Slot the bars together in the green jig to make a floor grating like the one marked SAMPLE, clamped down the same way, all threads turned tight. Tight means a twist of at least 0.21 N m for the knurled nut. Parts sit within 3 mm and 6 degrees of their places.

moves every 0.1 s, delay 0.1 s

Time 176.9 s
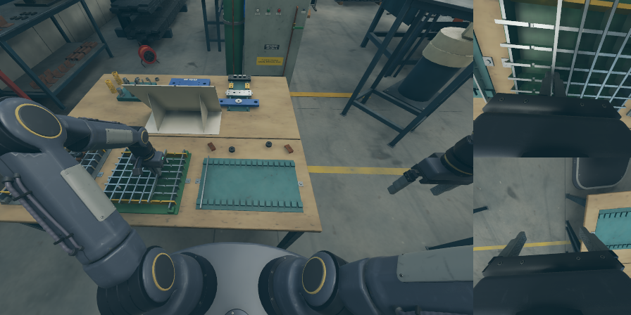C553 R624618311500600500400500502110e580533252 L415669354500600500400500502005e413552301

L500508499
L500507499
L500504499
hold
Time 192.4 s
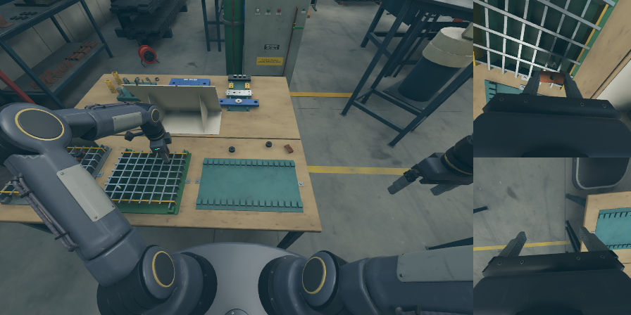C553 R624618311500600500400500502110e579533252 L419657367500600501479499598047e406555300

L456499467499509500500
L456499468500509501500
L457499468500508501500
L456500466500508500500
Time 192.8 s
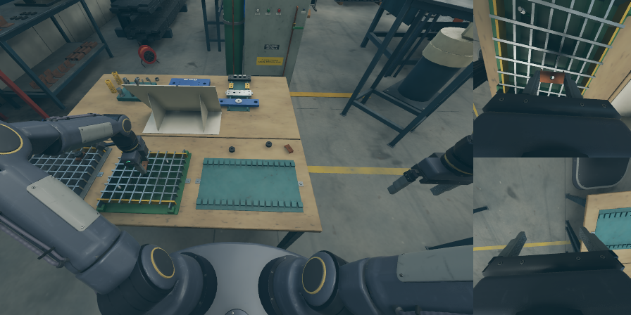C553 R624618311500600500400500502110e580533252 L400657353500600500492500600047e401552288

L458501468500507500500
L463504472500505500500
L472509479
L483512487500501501500
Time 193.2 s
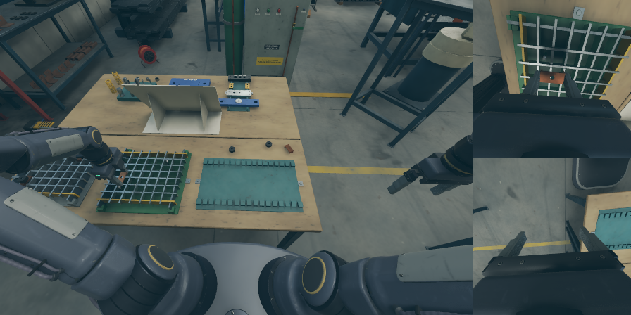C553 R624618311500600500400500502110e580533252 L385658341500600500501500600047e398551281

L492508493
hold
L500499499500500500500
hold
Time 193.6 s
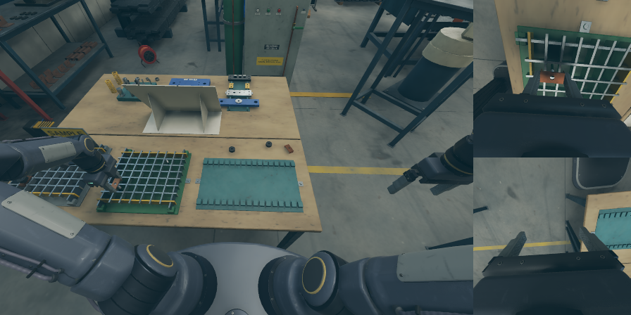C553 R624618311500600500400500502110e580533252 L380662338499600500502500600047e396552280

hold
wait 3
L500504500
L500509500
L500511499
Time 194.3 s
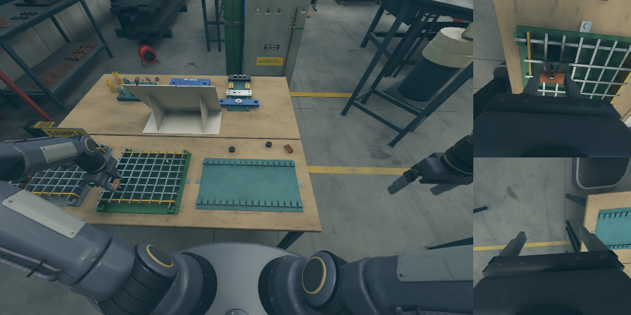C553 R624618311500600500400500502110e580533252 L380664338500600500502500600047e396553281

L501510499e494507502
L501509499
L500509499500500500500
L500509499
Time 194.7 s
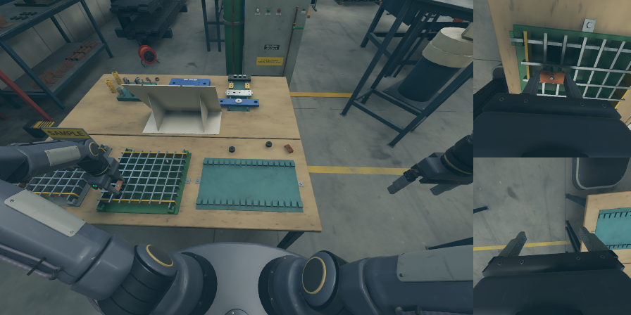C553 R624618311500600500400500502110e580533252 L380668338500600500502500600047e394555282

L500508499
hold
hold
hold
L500500499500500500511
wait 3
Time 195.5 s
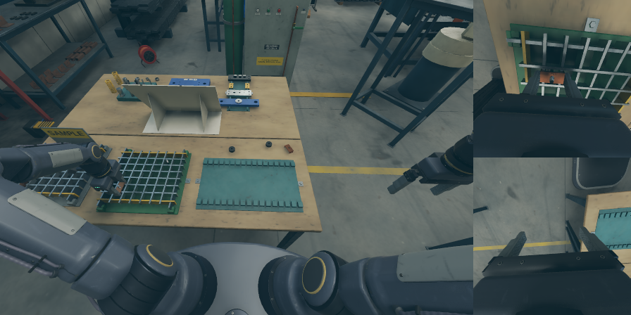C553 R624618311500600500400500502110e580533252 L380670338500600500502500600047e393557283

hold
hold
hold
hold
L502487500
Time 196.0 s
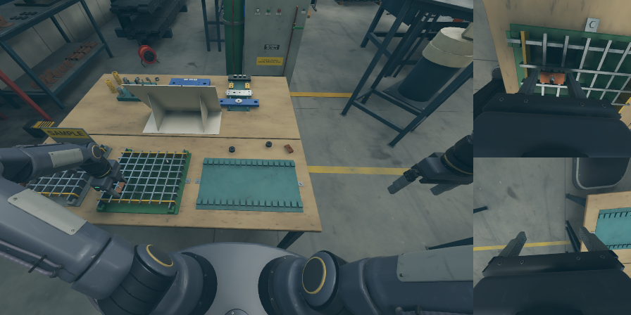C553 R624618311500600500400500502110e580533252 L380670338500600500502500600058e393557283

L506475503500499500489
L520474510500494500500
L535482517500488500500
L545490522500484500500
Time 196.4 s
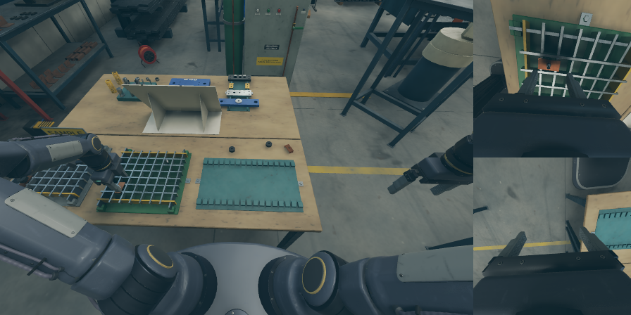C553 R624618311500600500400500502110e580533252 L386662341500600500496500600058e396553282

L548497524500482499500
L548500524500481499500
L549499524500480500500
L549499524500481500500
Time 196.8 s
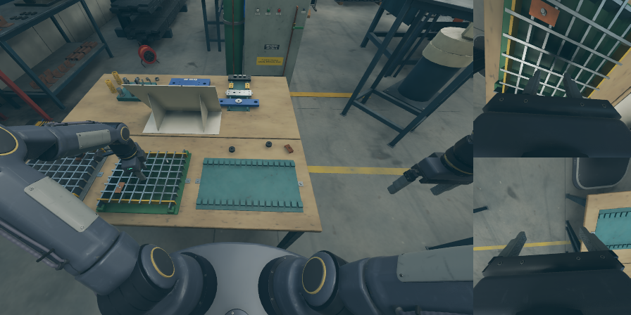C553 R624618311500600500400500502110e580533252 L409661353500600500465500594047e404552293

L548499524500481500500
L548500524500481500500
L548499524501481500500
L548499524501481500500
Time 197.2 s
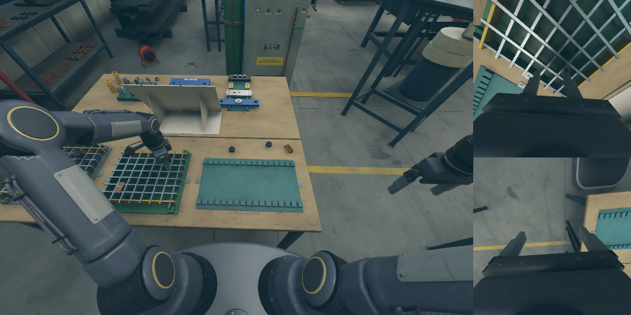C553 R624618311500600500400500502110e579533252 L430661364500600500440500580047e413554304

L547499524500481500500
L549500525500481499500
L548500524500481500500
L547499524501481500500e529513523
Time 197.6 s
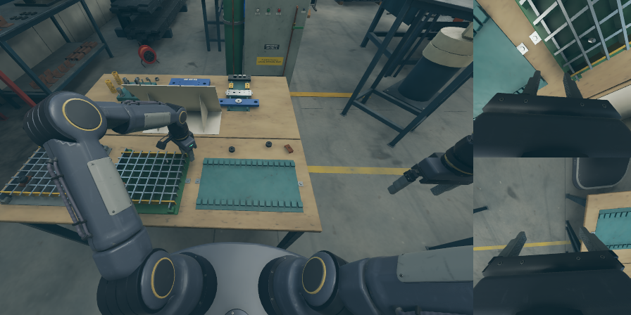C553 R624618311500600500400500502110e579533252 L450661375500600499420500560047e426558316

L547499523501481500500
L547499523501481500500
L548499524500481500500
L547500524500481499500
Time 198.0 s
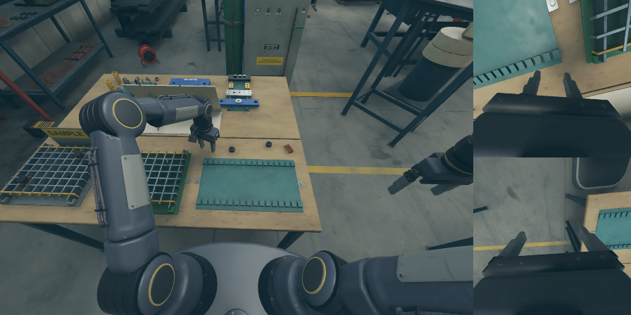C553 R624618311500600500400500502110e579533252 L471660386500600500406500535047e441565325

L547501524501482499500
L543505522501485500500
L537511518501489500500
L523518511500494500500
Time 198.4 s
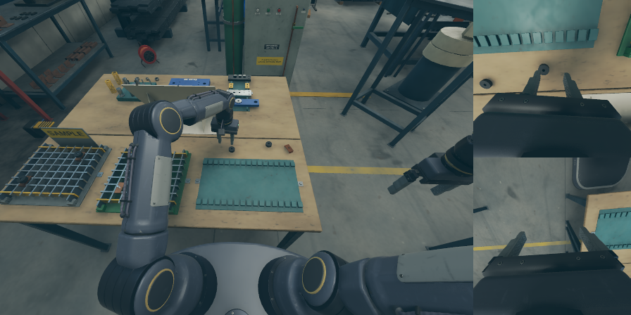C553 R623618311500600500400500502110e579533252 L490663396500600500401500512047e456575331

L509520505500498500500
L501513501
L499504500
hold
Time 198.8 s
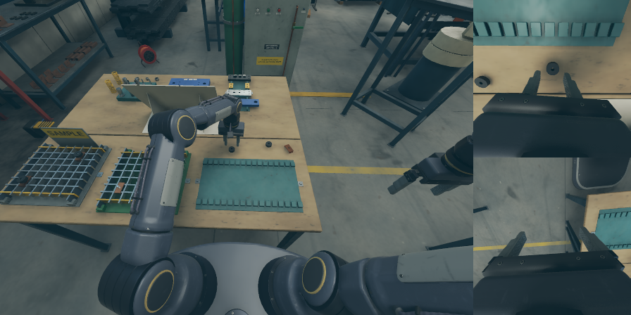C553 R623618311500600500400500502110e579533252 L493669398500600500401500510047e459580333

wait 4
L498499499
hold
hold
hold
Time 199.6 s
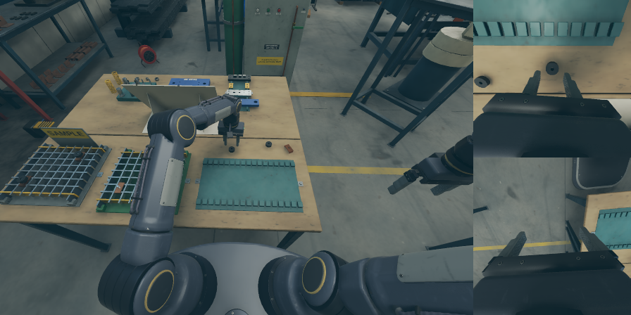C553 R624618311500600500400500502110e579533252 L492669398500600500401500510047e459580333

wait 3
L499511498
L499522497
L499525497
L499519499501500500460
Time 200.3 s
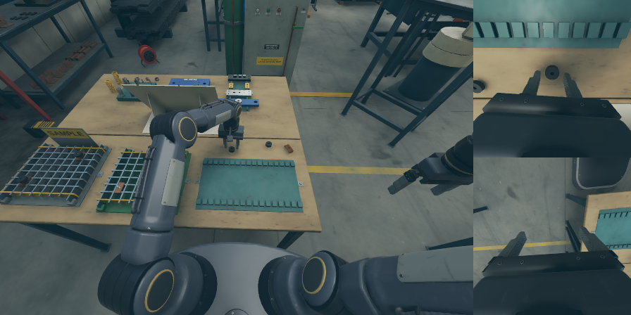C554 R624618311500600500400500502110e579533252 L492676397500600500401500510047e459584334

L499510499501500500460
L499503499500500499460
hold
L499499500500500500467
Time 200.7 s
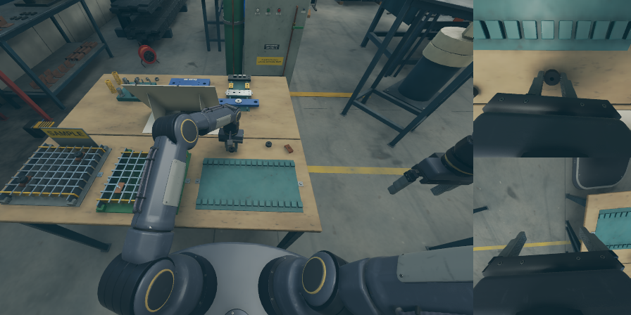C553 R624618311500600500400500502110e579533252 L492679397500600500401500510031e459585335

hold
hold
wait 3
L499486499
L499472499
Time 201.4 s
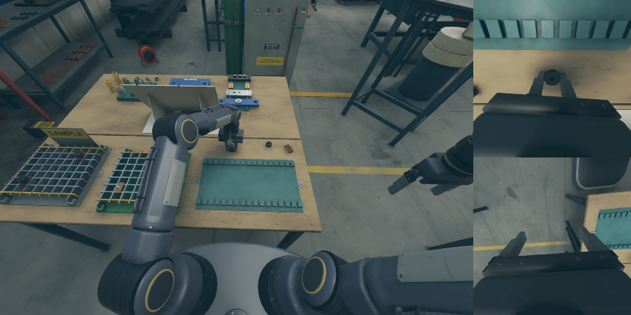C553 R624618311500600500400500502110e579533252 L492679397500600500401500510031e460585335

L500459499500497500500
L497455497500494500500
L483459491500489500500
L468470483500484500500
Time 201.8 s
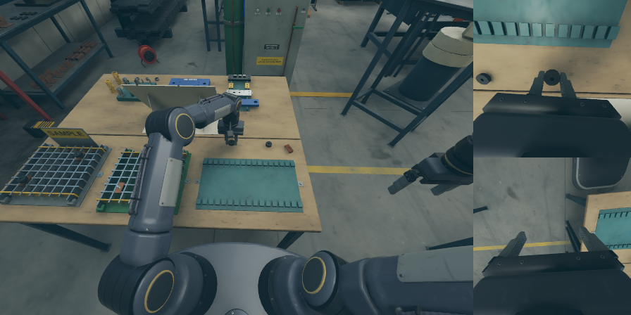C554 R623618311500600500400500502110e579533252 L491662397500600501400500504031e457573330

L458483478500481500500
L453493475499481500500e467473482
L451499474499481500500
L451499475500481500500
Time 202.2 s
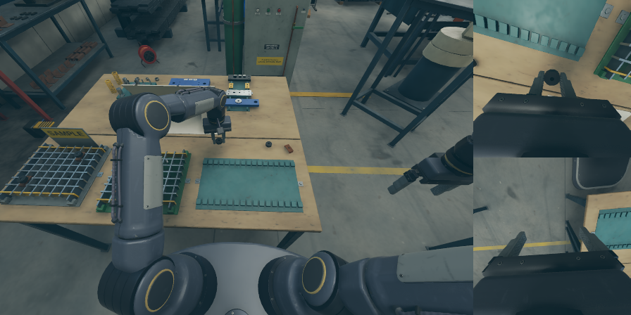C553 R624618311500600500400500502110e579533252 L473656387500600500403500477031e444560322

L452499474500481500500
L453499474500482500500
L452499475500481500500
L451499475499481500500
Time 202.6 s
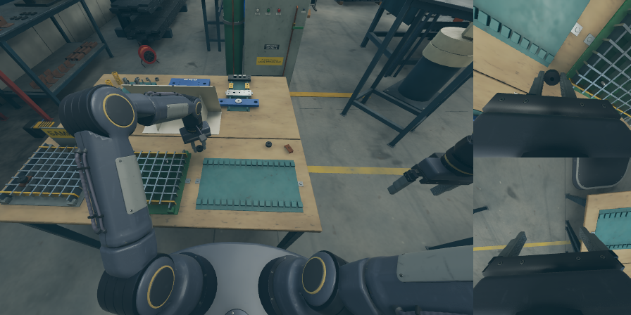C553 R624618311500600500400500502110e579533252 L456656378500600501411500454031e436554315

L452499474499481500500
L453500475500482500500
L453500475500482500500
L452499475500481500500
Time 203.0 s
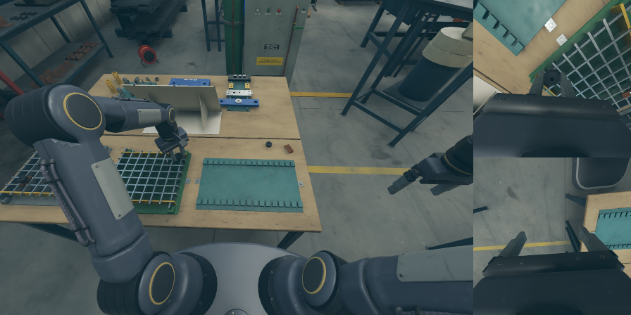C553 R624618311500600500400500502110e579533252 L435656367500600500428500431031e428548306

L453499475500481500500
L452499475500481500500
L452499474500481500500
L452499474500482501500
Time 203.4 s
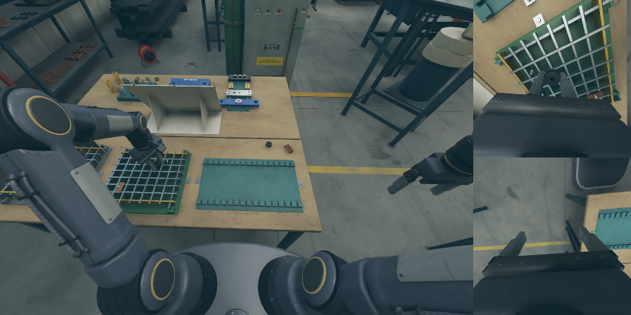C553 R624618311500600500400500502110e579533252 L412656355500600500454500411031e420545296

L453500475500482501500
L453500475500482500500
L455500476499484500500
L459501478499487500500
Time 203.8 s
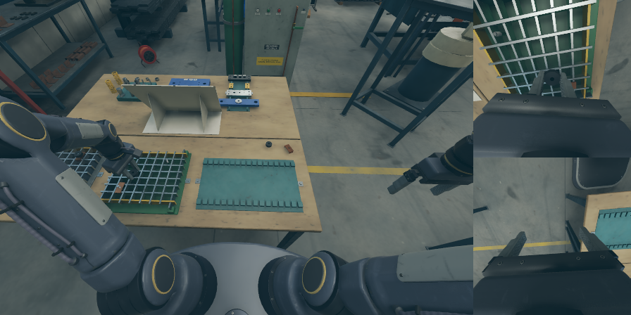C553 R624618311500600500400500502110e580533252 L392656344500600500479500402031e415544291

L469504483500492500500
L479507488
L489505494
L497501498500500501500
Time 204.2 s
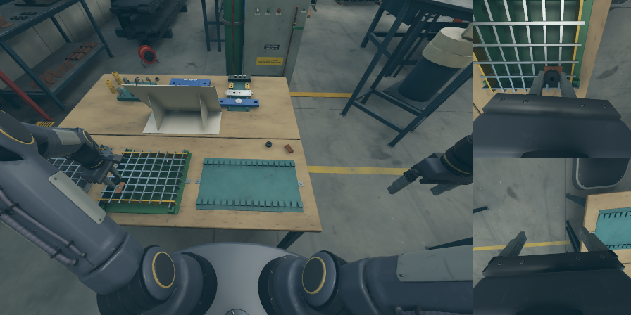C553 R624618311500600500400500502110e580533252 L381658338500600500489500401031e412546290

L500499499
hold
hold
hold
L501500499
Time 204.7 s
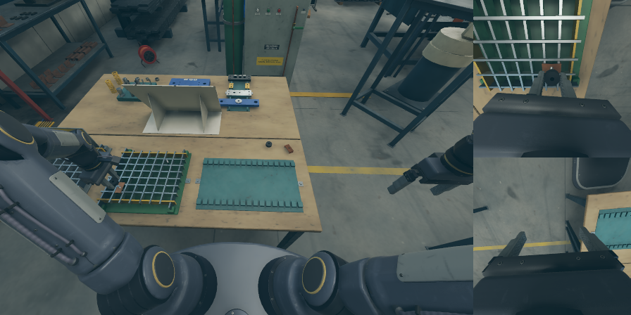C553 R624618311500600500400500502110e580533252 L380658337499600500489500401031e412546290

hold
hold
L501499500
hold
hold
